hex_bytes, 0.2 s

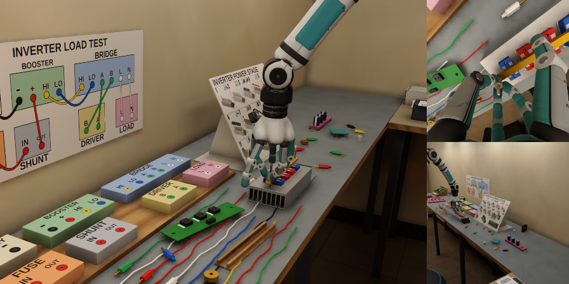R 163 436 1144, 2 100 2, 89 0 -46, 11, tips 0 -13 146, 89 -29 145, 8 12 146, -8 11 146, -90 -29 145. Base. Camera 523, 1 30 95, 100 -5 0

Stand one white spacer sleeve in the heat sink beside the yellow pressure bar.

800800800800800800EDF8007A582A80080080082B84B82A7E483D820800800800800800800
